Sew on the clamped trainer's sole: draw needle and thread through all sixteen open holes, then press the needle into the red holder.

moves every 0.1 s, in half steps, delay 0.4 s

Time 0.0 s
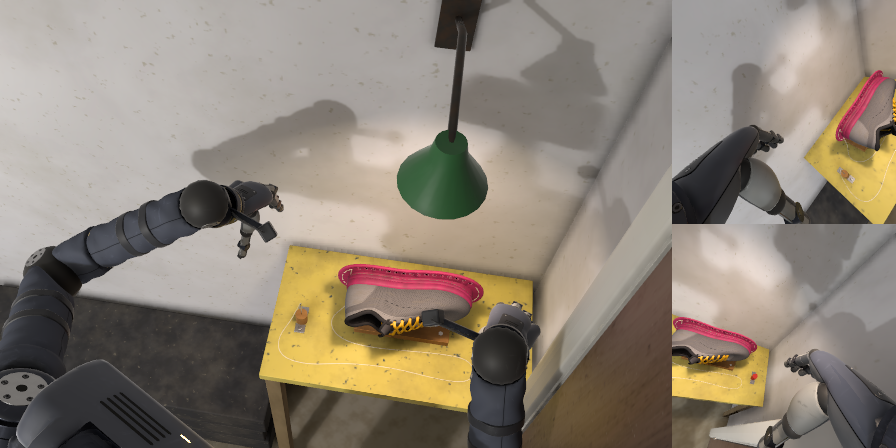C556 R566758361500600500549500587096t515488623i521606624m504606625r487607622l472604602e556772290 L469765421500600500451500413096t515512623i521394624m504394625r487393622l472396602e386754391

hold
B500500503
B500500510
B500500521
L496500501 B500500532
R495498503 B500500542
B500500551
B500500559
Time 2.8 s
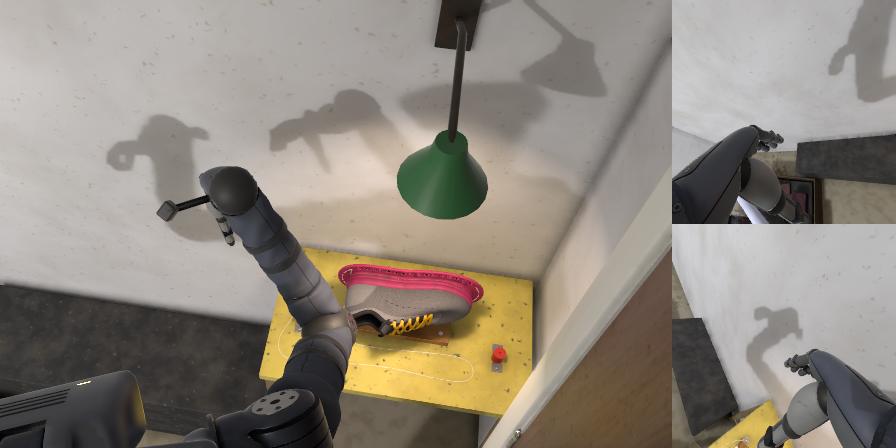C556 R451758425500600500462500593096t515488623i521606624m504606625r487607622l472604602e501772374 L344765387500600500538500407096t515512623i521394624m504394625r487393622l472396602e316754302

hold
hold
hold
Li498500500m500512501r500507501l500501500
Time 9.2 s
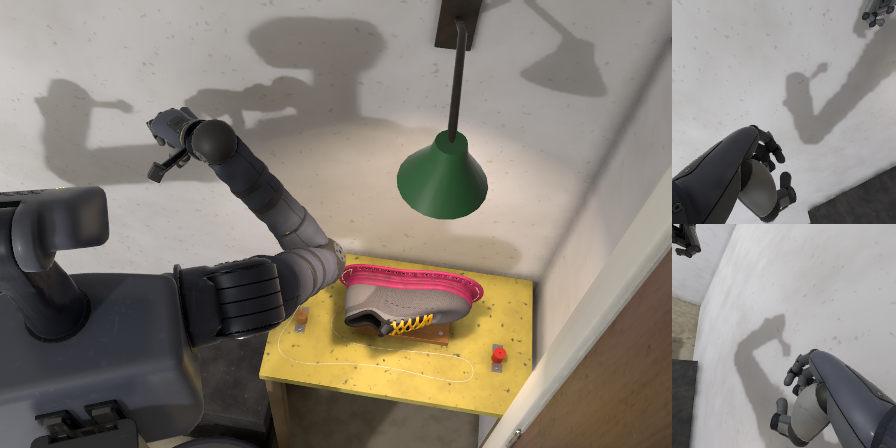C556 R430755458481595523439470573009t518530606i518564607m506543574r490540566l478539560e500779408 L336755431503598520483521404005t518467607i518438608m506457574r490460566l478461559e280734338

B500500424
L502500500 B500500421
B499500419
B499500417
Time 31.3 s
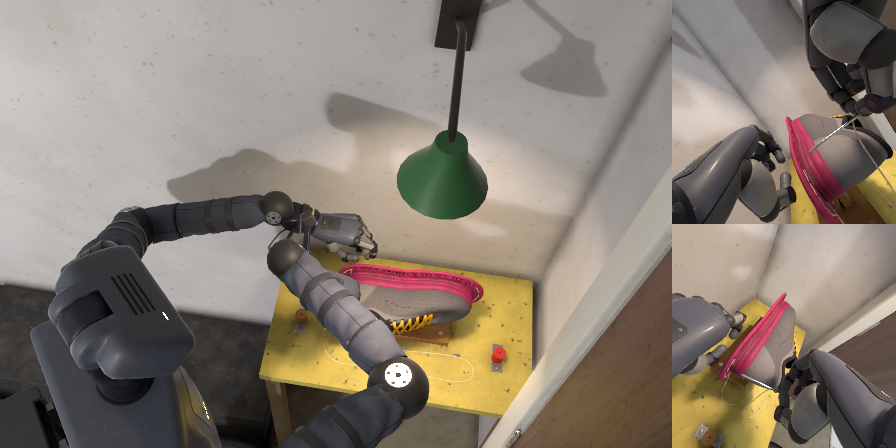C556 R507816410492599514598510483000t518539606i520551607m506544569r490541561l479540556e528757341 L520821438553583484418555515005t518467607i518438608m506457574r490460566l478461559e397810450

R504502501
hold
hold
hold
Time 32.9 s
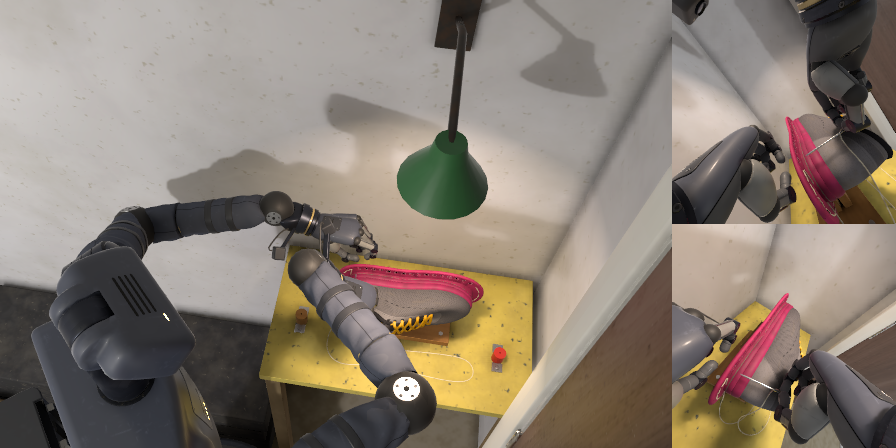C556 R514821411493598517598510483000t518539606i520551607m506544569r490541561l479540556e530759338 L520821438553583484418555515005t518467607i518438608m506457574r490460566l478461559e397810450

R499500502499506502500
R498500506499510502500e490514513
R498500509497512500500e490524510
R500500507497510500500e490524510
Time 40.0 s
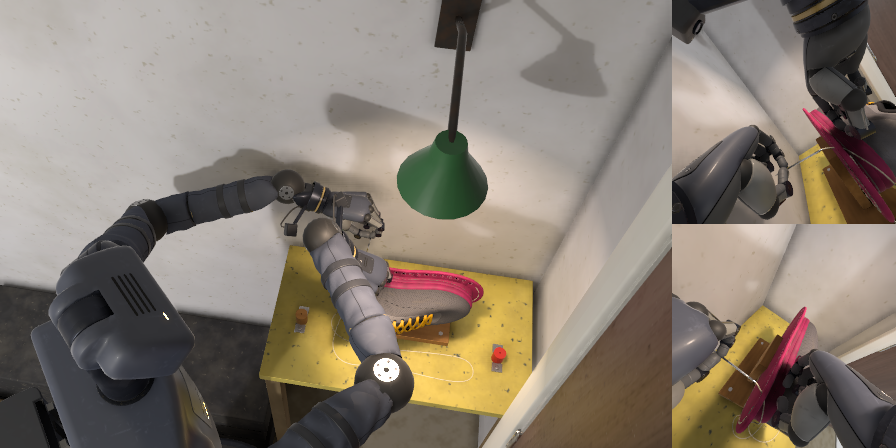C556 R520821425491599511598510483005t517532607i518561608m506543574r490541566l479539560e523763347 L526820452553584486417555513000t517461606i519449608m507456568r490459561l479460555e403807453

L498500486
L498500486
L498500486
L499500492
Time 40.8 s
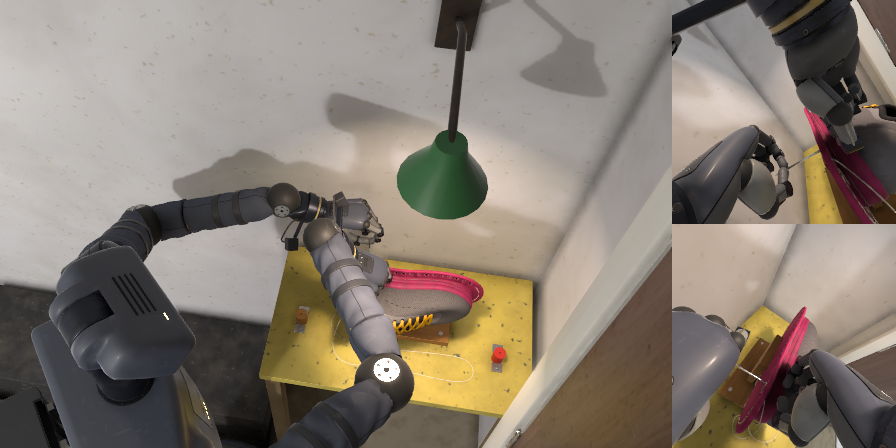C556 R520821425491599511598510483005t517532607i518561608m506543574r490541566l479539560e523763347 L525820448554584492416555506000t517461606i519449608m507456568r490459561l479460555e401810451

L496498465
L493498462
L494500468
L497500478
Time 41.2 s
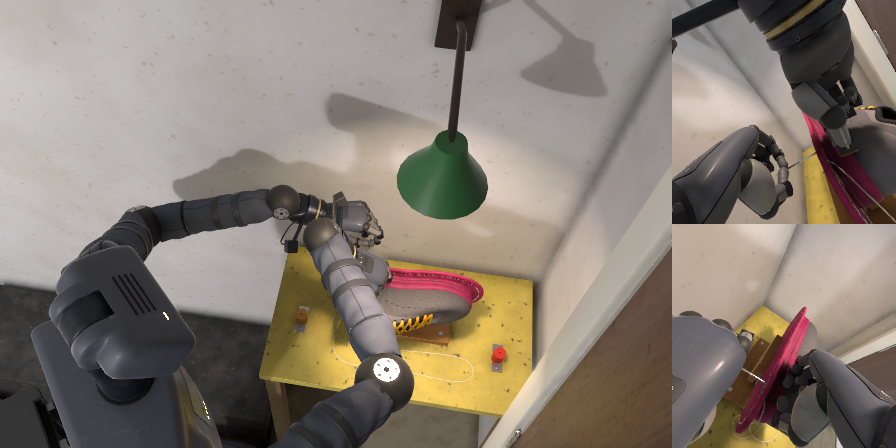C556 R520821425491599511598510483005t517532607i518561608m506543574r490541566l479539560e523763347 L525820445554584491416555506000t517461606i519449608m507456568r490459561l479460555e401811450

L498500489
hold
hold
hold
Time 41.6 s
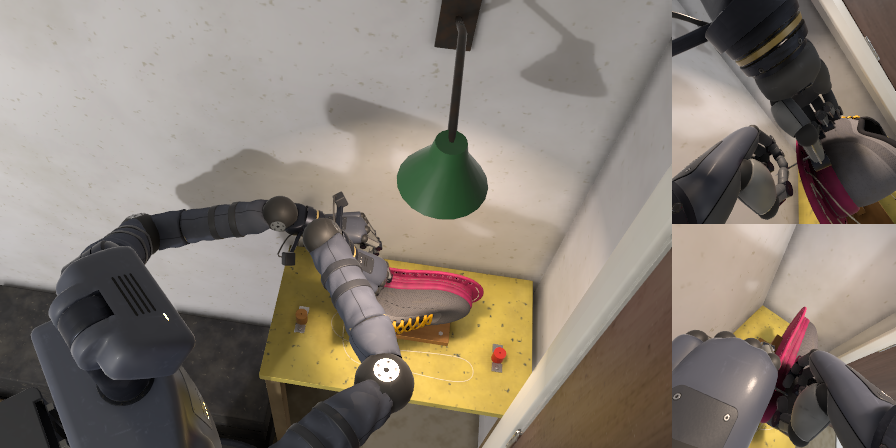C556 R520821425491599511598510483005t517532607i518561608m506543574r490541566l479539560e523763347 L524820439554584492416555506000t517461606i519449608m507456568r490459561l479460555e401813447

R500498500t500505500i500495500
R500498503
Ri500495500
R500500500i501494500
Rt500501500
Rt500501500i501494499
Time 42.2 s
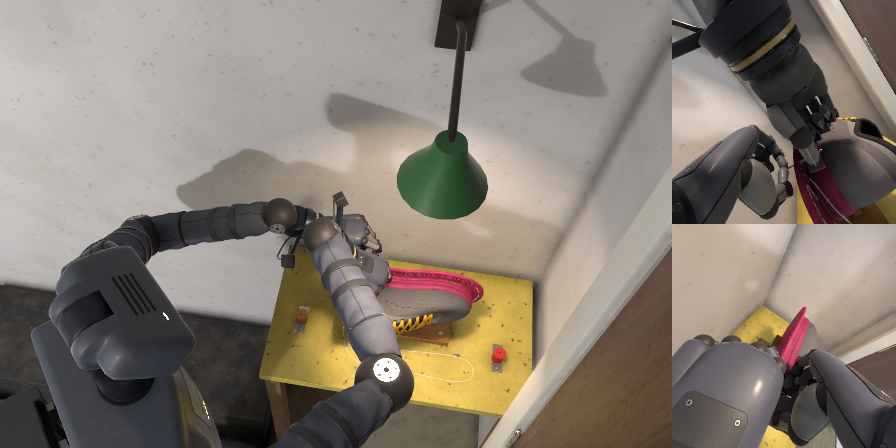C556 R520821425492599511598510483000t517536607i518558608m506543574r490541566l479539560e523763347 L523820438554584491416555506000t517461606i519449608m507456568r490459561l479460555e401813447

Rt500502500i501495499
Rt500500499i500499499
Rt500503498i500497498m500500499r500500499l500500499 Lt503494497i501505497l500500499
Rt501505497i501495497m500500497r500500497l500500498
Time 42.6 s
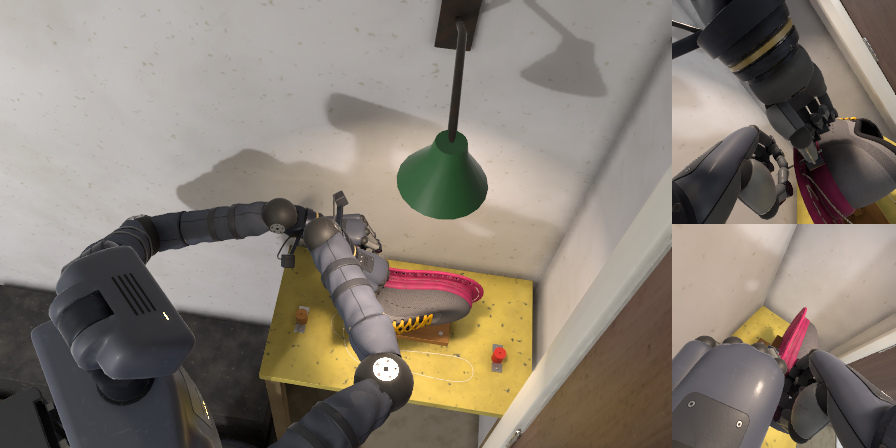C556 R520821425492599511598510483000t517538607i519552608m506543574r490541566l479539560e523763347 L523820438554584492416555506000t517461606i519449608m507456568r490459561l479460555e401813447

Rl501500497 Lt503493496i501506496m500500499r500500499
Rm500500497r500500497
Rm500500497r500500497l500500497
Rm500500497
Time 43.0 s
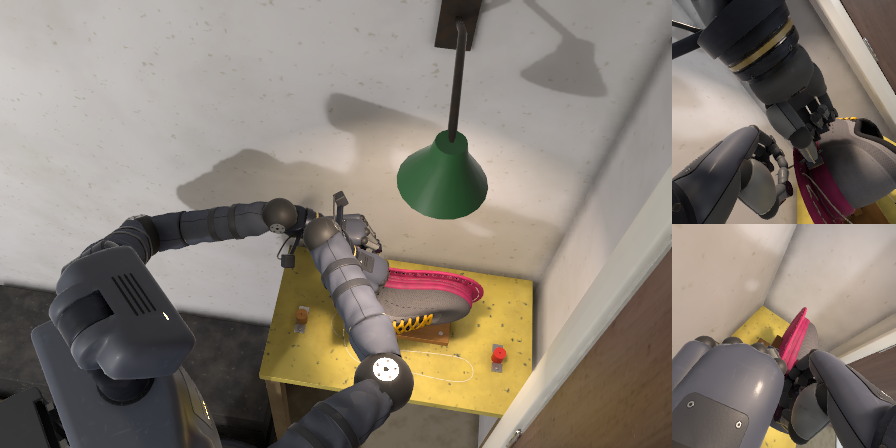C556 R520821425491599511598510483000t517538606i519551608m506544573r490541565l479539559e523763347 L523820438554584492416555506000t517461606i520449608m507456568r490459561l478460555e401813447

Rm500500497r500501498l500501498 Lt503492495i501507495m500500499r500499499l501499499
Lt503493496i501506496
Lt501497499i500502499r500500499l500500499
Rm500500501r499500501l500500501 Lt500501500i500499500m500500501r500501501l500501501
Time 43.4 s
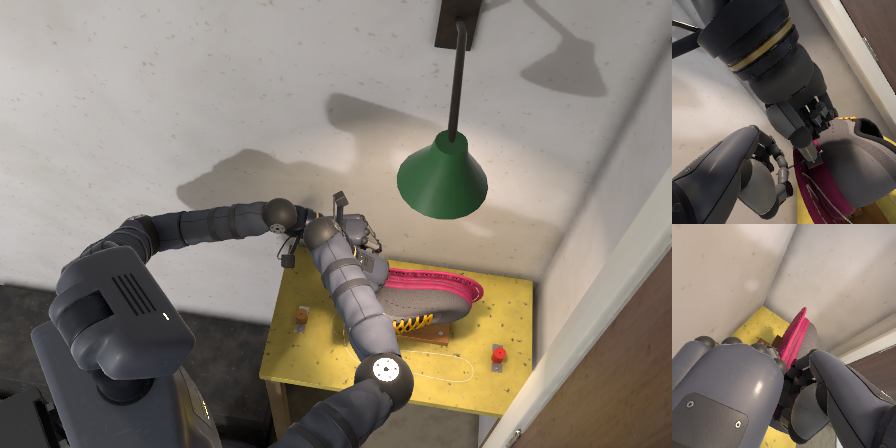C556 R520821425491599511598510483000t518538606i520550608m506544569r490540561l479539555e523763347 L523820438554584492416555506000t517461606i519449608m507456567r490459560l478460554e401813447

Lt500502500i500498500
Rm500500502 Lt500504500i500496500
Lt500505500i499495500
Lt501509502i499491500m500500502r500500502l500500502
R498500499 Lt501505501i499493500m500501503r500501503l501501503
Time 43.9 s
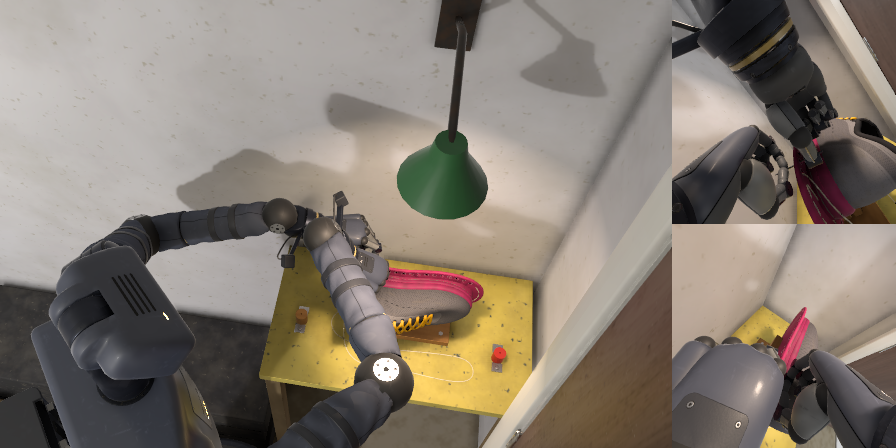C556 R520821425491599512598510483000t518538606i520550608m506544568r490541561l479540555e523763347 L523820438554584492416555506000t516461606i519449608m507456567r490459560l478460554e401813447

Lt501501500m500501504r500501504l501501504
Lm500500504
Lm500499503r500500502
Ll500500501
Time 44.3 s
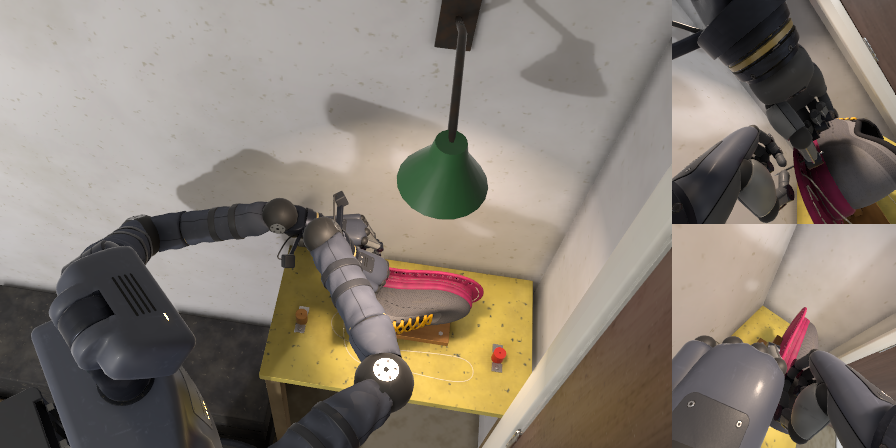C556 R520821425491599511598510483000t518538606i520550608m506544569r490541561l478540555e523763347 L523820438554584492416555506004t517468607i518441608m507456569r490459561l478460556e401813447

R500500497 Lm500500501r500500501
R497500480e512492487
R494500461
R490498437
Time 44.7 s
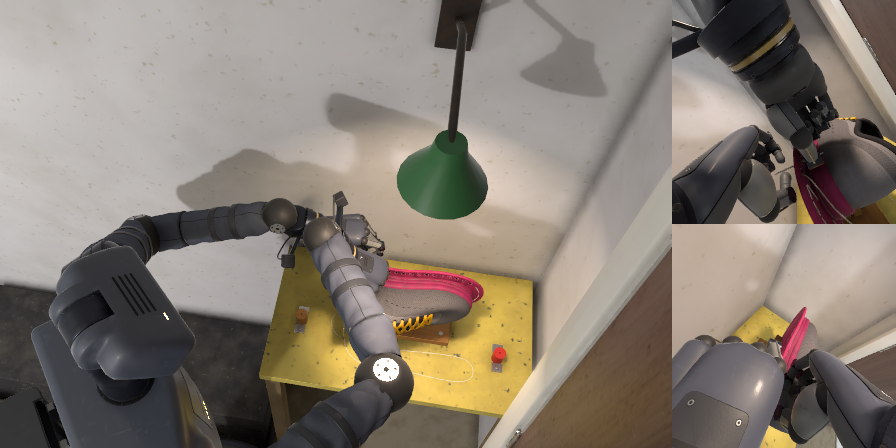C556 R520821425491599511598510483000t518538606i520550608m506544569r490541561l478540555e523763347 L523820438554584491416555506005t517468607i518438608m507457573r490460565l479461559e401813447

R487494418
R487478418506500499500
R491456433511500498500
R494428455518500496500t500506498i500495497m500500499e531464448 L504492498500506500500
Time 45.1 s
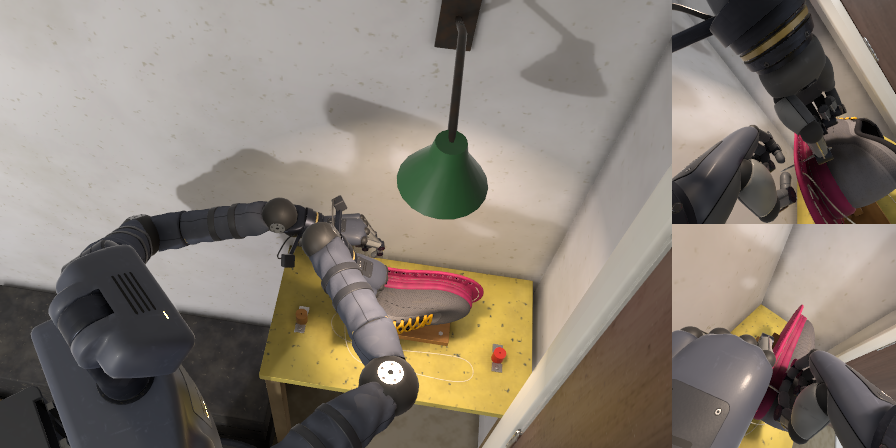C556 R519821420492599512598510483000t518538606i520550608m506544569r490541561l478540555e527762342 L523820438554584491416555506005t517467607i518438608m507457574r490460566l479461560e400813447

R497406470524500495500e525450454 L508486499500512500500
R498396479528500496500t501507497i501494496r500500499l500500499e519430454 L511490498499514502500
R498392479528500496500t501508496i502493495m500500499r500501498e515426454 L514498498497512500500
R498392479528500496500i501492494m500500498l501501498e511444456 L512508497498508499500
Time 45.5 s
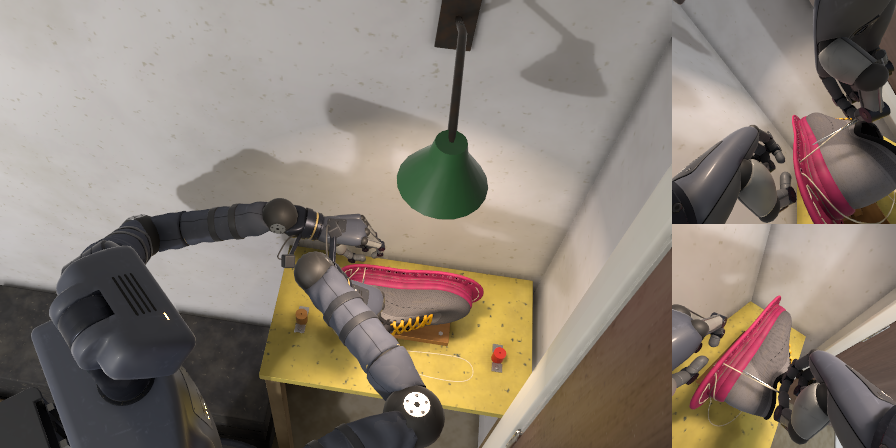C556 R517812403493598520598510484000t518538606i520550608m506544569r490541561l478540555e536758329 L524819438554584490417555507005t517467607i518438608m507457574r490460566l479461560e401813448

R498392479528500496500t501509495e509456454 L511512496
R498392479529500494500i502490493m500501498r500500499e508458453 L506510495
R500392477529500494500e505460454
R499394474528500496500t502510494i502489492m500501498r500501498l500500499e503462452
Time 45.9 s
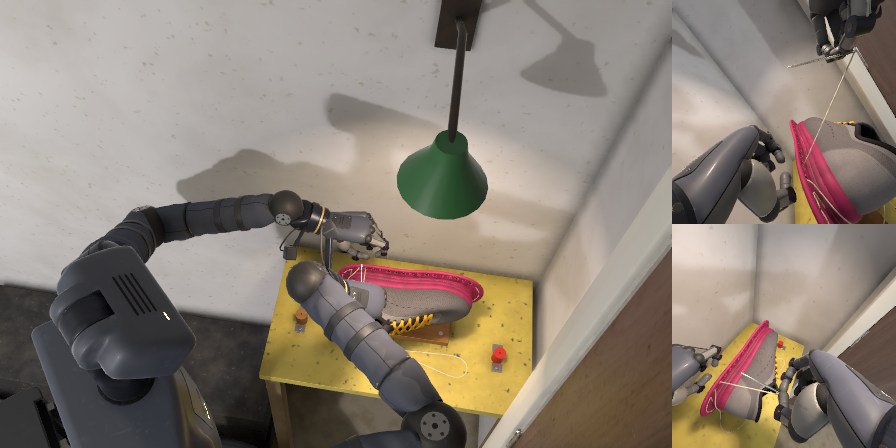C556 R516788400497591541599510486000t517539607i519551609m507544567r490542560l478540554e539745319 L527819438553584485417555514005t517467607i518438608m507457574r490460566l479461560e404810451

R497394468528500496500
R494398461529500494500t502512493i502489491r500501498l500501498
R495400454529500494500
R495402446526500495500i502488491m500500499
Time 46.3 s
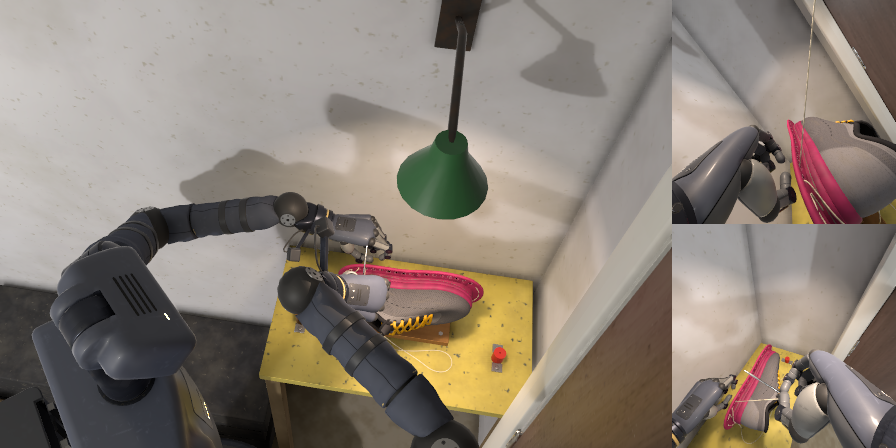C556 R517768397500582557599509488000t517539607i520550609m507545566r490542559l479541553e541736309 L528820437553583485418555514005t517467607i518438608m507457574r490460566l479461560e405811450

R493404442525500496500e497474435
R491406438526500495500e492474434
R491406438526500495500e491480436
R492406441526500495500e490484440 Le499494504
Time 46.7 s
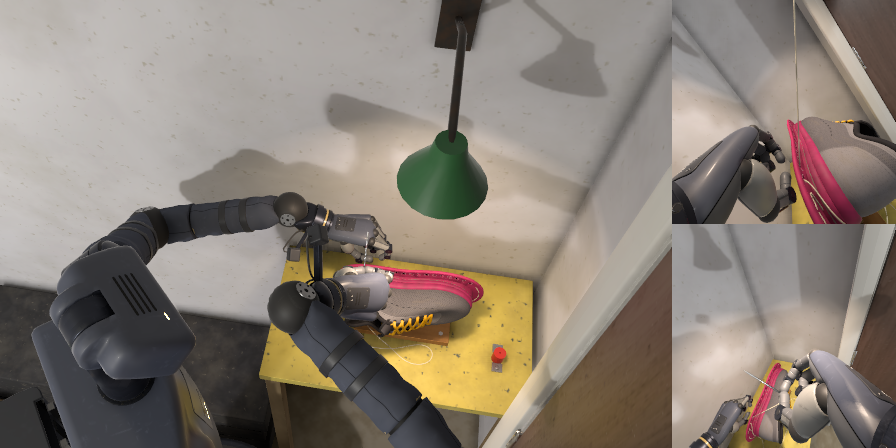C556 R516746389503568574599508490000t517539607i519551609m507545564r490543557l478542551e541730297 L528820437553583485418555514005t517467607i518438608m507457574r490460566l479461560e405811450

R493408442526498495500e487486440
R493408442525498496500
R492408441525500496500
R492408441526500495500
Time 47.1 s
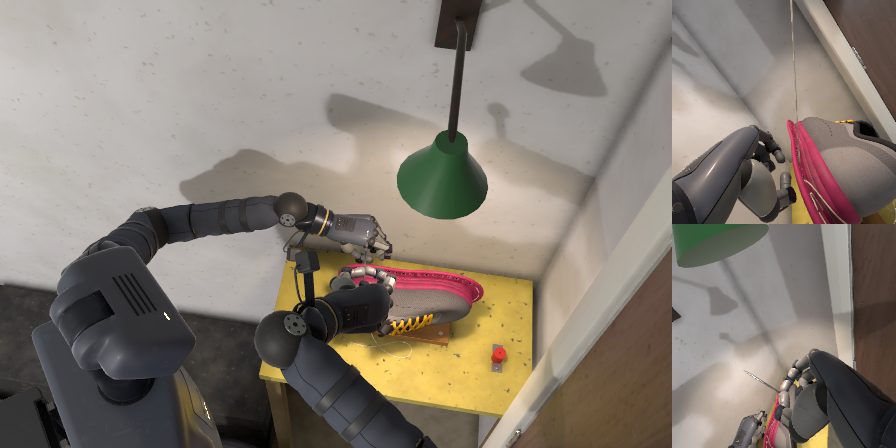C556 R514722375505549587599506491000t517539607i519551609m507545564r490543557l478542551e539726283 L527820437553583485418555514005t517467607i518438608m507457574r490460566l479461560e405810451

R493408442528500496500
R493406442528500496500
R493408442526500495500
R492408444526500495500
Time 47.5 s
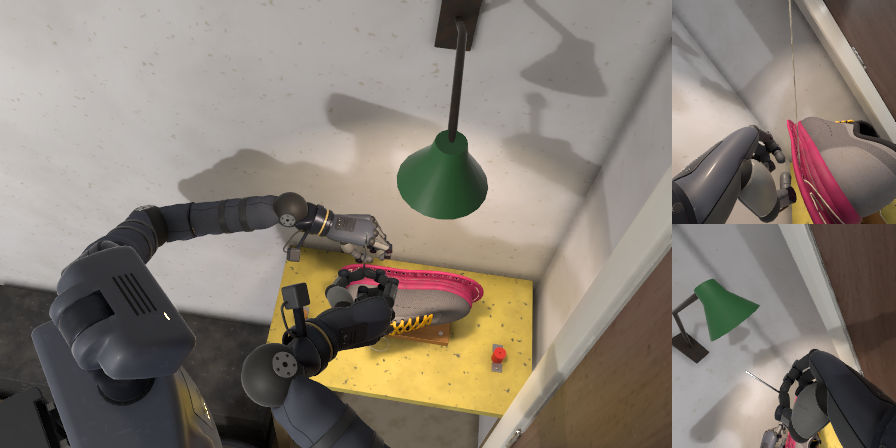C556 R513704365506534594600504492000t517539607i519551609m507545564r490543557l478542551e536724272 L528820437553583485418555514005t517467607i518438608m507457574r490460566l479461560e405810451

R492408444528500496500e484490471
R492408444526500495500
R493408442526500495500
R493408442528500496500
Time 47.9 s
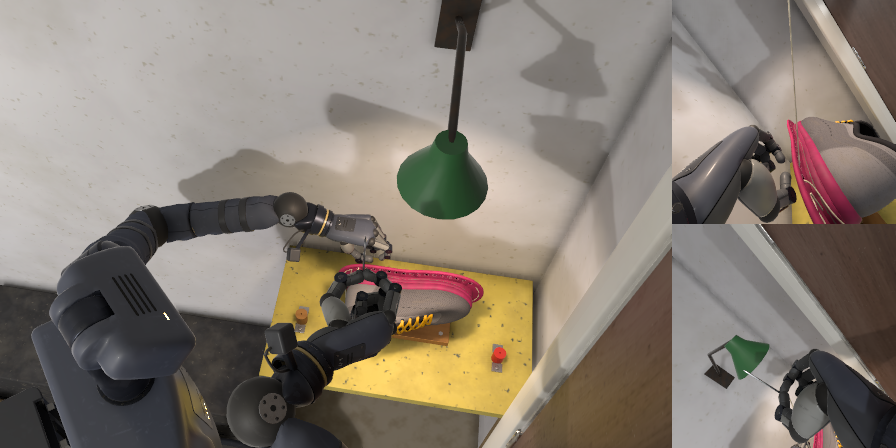C556 R512683353507514599600502493000t517539607i519551609m507545564r490543557l478542551e533722265 L527820437553583485418555514005t517467607i518438608m507457574r490460566l479461560e405810451

R492410444528500496500
R491410446526500495500
R493408447526500495500
R492408444528500496500
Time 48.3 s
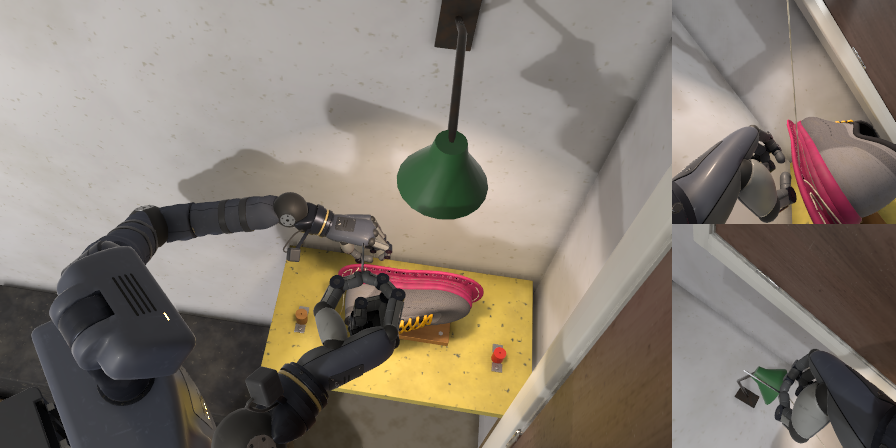C556 R510662341506494600600500494000t517539607i519551609m507545564r490543557l478542551e530719261 L527820437553583485418555514005t517467607i518438608m507457574r490460566l479461560e405810451

R492410444528500496500
R494408445529500494500
R494408445529502494500
R493408447529502494500
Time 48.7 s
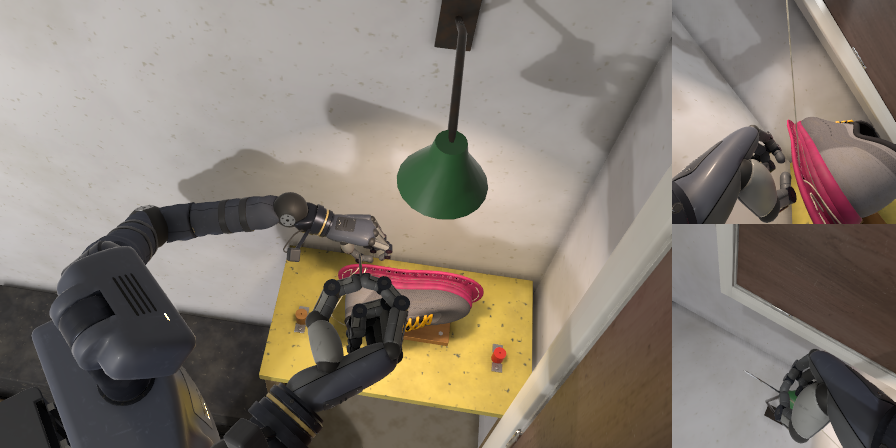C556 R509642329506474596600498494000t517539607i519551609m507545564r490543557l478542551e527715261 L527820437553583485418555514005t517467607i518438608m507457574r490460566l479461560e405810451

R493408447529500494500
R492408444531500496500
R491408443532500494500
R491408446532500494500e474466511
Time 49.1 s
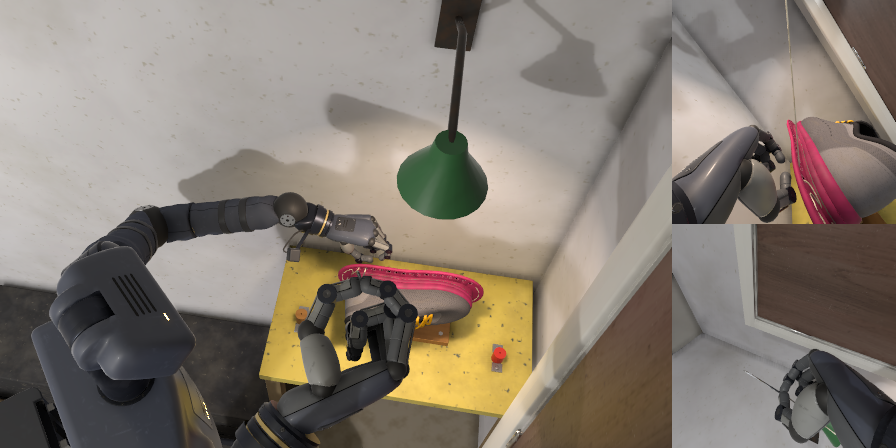C556 R507619316505452588600496492000t517539607i519551609m507545564r490543557l478542551e524708264 L528820437553583485418555514005t517467607i518438608m507457574r490460566l479461560e405810451

R493408447534500495500t502508495i502492494e472466511
R492408444536500495500t502505497i501494496m500500501r500500501l500499501e470464517
R491408446538500493500t502504498i501495497m500499503r500499502l501499502e469464522
R493414450535500494500m500499504r500499503l501499503
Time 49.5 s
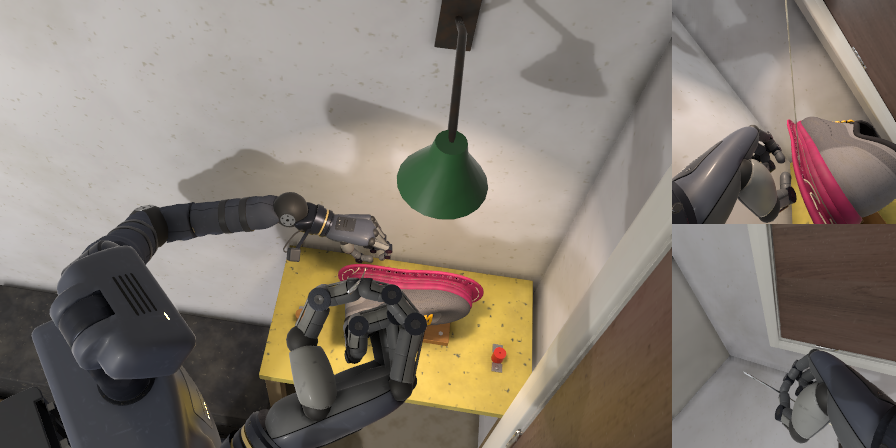C556 R506601305503436576599494492000t517539607i519550609m507545564r490543557l478542551e519701267 L528820437553583485418555514005t517467607i518438608m507457574r490460566l479461560e405810451

R494422458532500494500
R496440469525502496500t502506497i501495496r500499502
R498460479517502498500
R498478489511500498500t502507496i502493495
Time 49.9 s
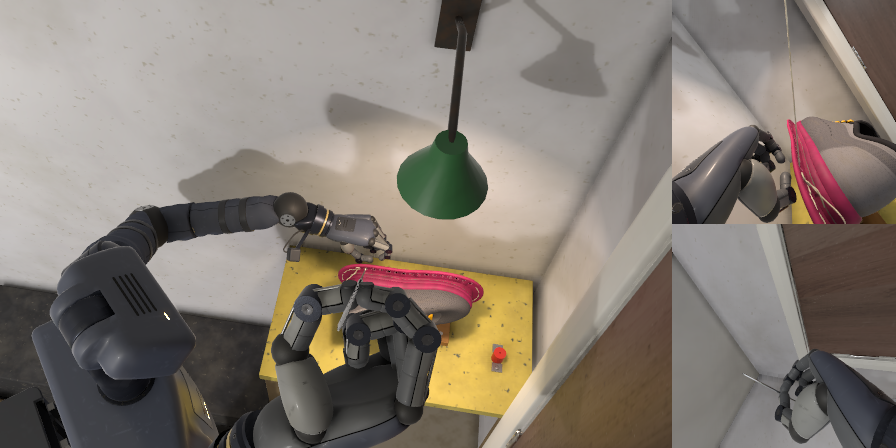C556 R505580293499418557599492490000t517539607i519550609m507544565r490542558l479541553e512693271 L527820437553583485418555514005t517467607i518438608m507457574r490460566l479461560e405810451

Rr500501499
hold
hold
R500500500t502508495i502492494m500500499r500500499l500500499
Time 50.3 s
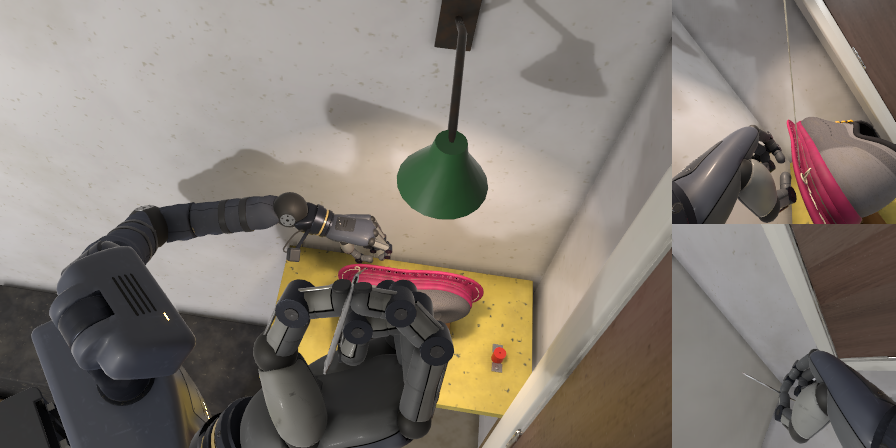C556 R504568287497410544599491488000t517539606i519551608m507544567r490541560l479540554e507688274 L527820437553583485418555514005t517467607i518438608m507457574r490460566l479461560e405810451

hold
Rt502510495i502491494m500501498r500500498l500500499
Rt502510494i502490493l500501499
hold
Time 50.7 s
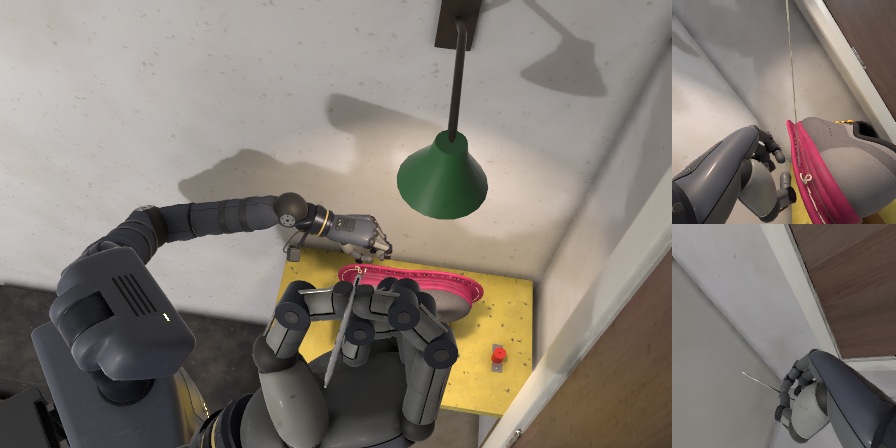C556 R504568286497409542599491488000t517539606i519551608m507544567r490542560l479541554e507688275 L527820437553583485418555514005t517467607i518438608m507457574r490460566l479461560e405810451

Rt502511493i502489492m500500498r499501499l500501499
hold
hold
hold
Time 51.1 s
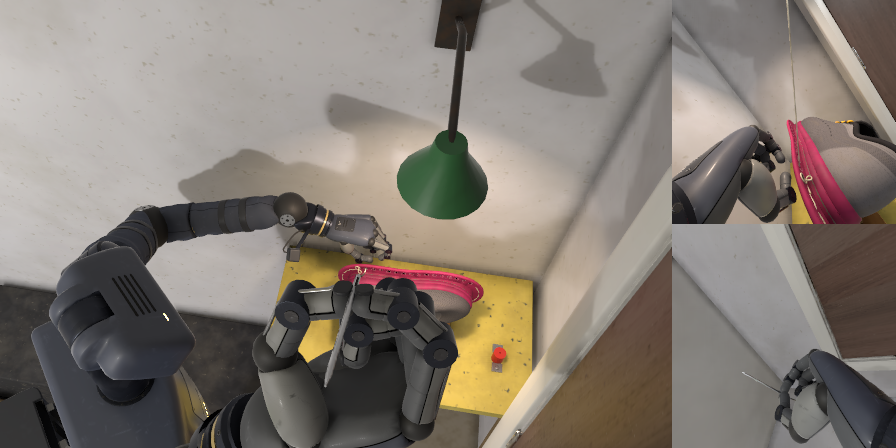C556 R504568286497409542599491488000t517539606i519551608m507545565r490542558l478541553e507688275 L527820437553583485418555514005t517467607i518438608m507457574r490460566l479461560e405810451

Rt502507496i501492495
hold
Ri501493495m500500502r500500501l501499501
Rt501505497i500495496r500499501
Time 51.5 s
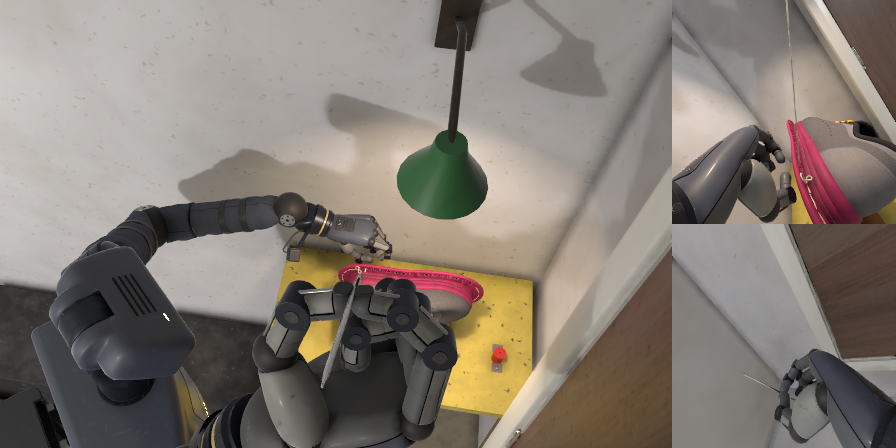C556 R504568286497409542599491488000t517539606i520551608m507545564r490543557l478542552e507688275 L527820437553583485418555514005t517467607i518438608m507457574r490460566l479461560e405810451

Rt501505498i500495497m500499503r500499502l501499502
hold
R499492494503500500500t502506497i501494496m500500502
R497482490506500499500
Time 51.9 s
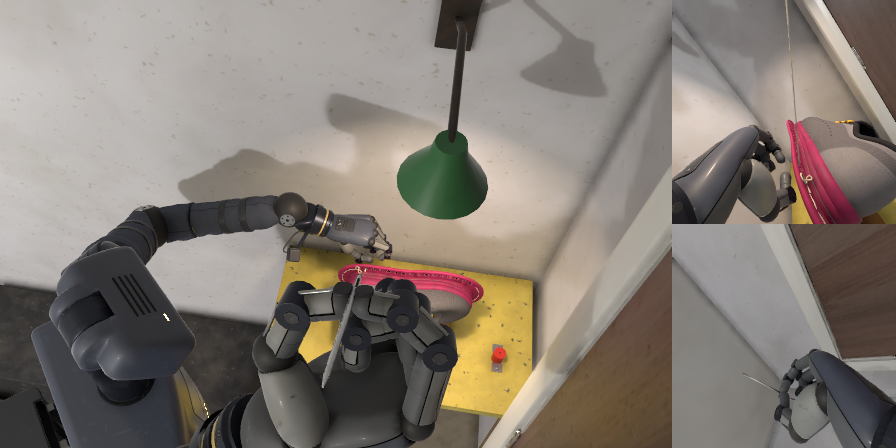C556 R504568286497409542599491488000t517539606i519551608m507545565r490542558l478541553e507688275 L527820437553583485418555514005t517467607i518438608m507457574r490460566l479461560e405810451

R495474486510500497500
R496468482512500497500
R498470483511500498500
R498476486508500499500t502508496i502492495m500500499e481486518
